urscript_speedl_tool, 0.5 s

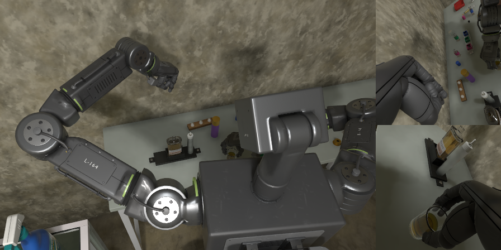R 170 969 645, 0 100 0, -92 0 38, 34, tips 13 14 104, 20 61 105, 5 61 105, -8 33 51, -18 33 46. L -59 647 670, 0 100 0, -79 0 -61, 0, tips 17 -37 67, 14 -40 105, 5 -37 63, -8 -34 56, -18 -33 50. Base. Camera 1902, 0 78 63, 100 0 0

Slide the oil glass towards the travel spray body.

speedl(in_tool([-0.012, 0.008, -0.007, 0.00, 0.00, 0.00]), a=5) # right
rq_move(192) # right
set_thumb([0.000, 0.000, 0.000]) # right
set_index([0.000, 0.000, 0.000]) # right
set_middle([0.000, 0.000, 0.000]) # right
set_ring([0.000, 0.000, -0.003]) # right
set_little([0.000, 0.000, -0.003]) # right
speedl(in_tool([0.000, 0.000, 0.000, 0.00, 0.00, 0.00]), a=5) # left
rq_move(255) # left
set_thumb([0.000, 0.000, 0.000]) # left
set_index([0.000, 0.000, 0.000]) # left
set_middle([0.000, 0.000, 0.000]) # left
set_ring([0.000, 0.000, 0.000]) # left
set_little([0.000, 0.000, 0.000]) # left
set_base([0.000, 0.000, 0.000])
